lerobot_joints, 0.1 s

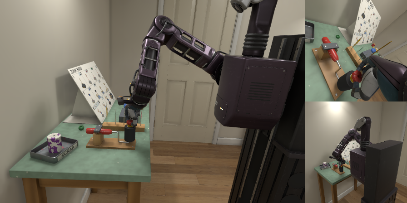R joints 120 0 -134 110 95 -76 159, 440 -39 92, 0 1 -100, 46 -89 0, 11, tips 8 23 90, 15 56 91, 5 38 53, -8 35 48, -18 35 43. Torso joints 605. Base. Camera 338 602 400, 3 -95 -30, -100 -5 7
{"j1.pos": 120.4, "j2.pos": 0.5, "j3.pos": -133.9, "j4.pos": 110.3, "j5.pos": 95.0, "j6.pos": -76.3, "j7.pos": 159.5, "grip.pos": 13, "thumb_x.pos": 8.0, "thumb_y.pos": 23.4, "thumb_z.pos": 89.9, "index_x.pos": 15.2, "index_y.pos": 55.5, "index_z.pos": 90.7, "middle_x.pos": 5.3, "middle_y.pos": 37.8, "middle_z.pos": 52.9, "ring_x.pos": -8.3, "ring_y.pos": 35.0, "ring_z.pos": 47.5, "little_x.pos": -18.3, "little_y.pos": 35.0, "little_z.pos": 42.8, "t1.pos": 604.6, "forward.pos": 0.0, "left.pos": 0.0, "turn_left.pos": 0.0}

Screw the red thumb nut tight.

{"j1.pos": 120.1, "j2.pos": 0.3, "j3.pos": -133.8, "j4.pos": 108.9, "j5.pos": 97.3, "j6.pos": -77.2, "j7.pos": 160.8, "grip.pos": 0, "thumb_x.pos": 17.7, "thumb_y.pos": 47.6, "thumb_z.pos": 75.8, "index_x.pos": 20.6, "index_y.pos": 31.1, "index_z.pos": 73.2, "middle_x.pos": 5.4, "middle_y.pos": 37.8, "middle_z.pos": 52.8, "ring_x.pos": -8.4, "ring_y.pos": 35.0, "ring_z.pos": 47.5, "little_x.pos": -18.0, "little_y.pos": 35.1, "little_z.pos": 42.7, "t1.pos": 604.8, "forward.pos": 0.0, "left.pos": 0.0, "turn_left.pos": 0.0}
